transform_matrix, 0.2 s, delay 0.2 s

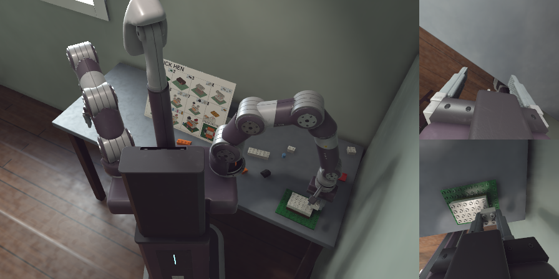R -14 -528 86, 0 0 -100, -49 -87 0, 30. L 392 359 100, 0 0 -100, 0 -100 0, 94. Base. Camera -713 -119 1252, 66 -1 -75, -1 -100 0
right matrix: 0.872 -0.489 0.000 -0.014 -0.489 -0.872 0.002 -0.528 -0.001 -0.002 -1.000 0.086; gripper: 0.030
left matrix: 1.000 0.000 -0.001 0.392 0.000 -1.000 0.000 0.359 -0.001 0.000 -1.000 0.100; gripper: 0.094
base: 0.000 0.000 0.000

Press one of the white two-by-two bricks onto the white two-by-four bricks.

right matrix: 0.872 -0.489 0.000 -0.013 -0.489 -0.872 0.002 -0.528 -0.001 -0.001 -1.000 0.080; gripper: 0.021
left matrix: 1.000 0.000 -0.002 0.392 0.000 -1.000 -0.001 0.359 -0.002 0.001 -1.000 0.100
